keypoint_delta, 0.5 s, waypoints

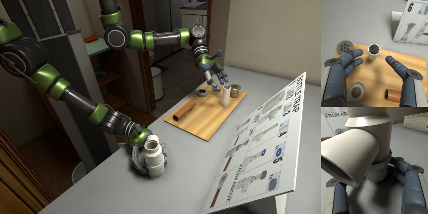R -70 519 390, 45 30 -84, -88 1 -47, 49, tips 0 -33 145, 12 33 146, -12 34 146. L 220 427 717, 54 77 -34, -54 0 -84, 52, tips 0 35 146, 12 -34 146, -12 -34 147. Base. Camera 544, -6 59 81, 100 10 0

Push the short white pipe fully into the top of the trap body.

R500500500487501494513501507t500532488i500472492m500473493 L519527488505499508495499491t500496500i500504500m500505500 B500500500
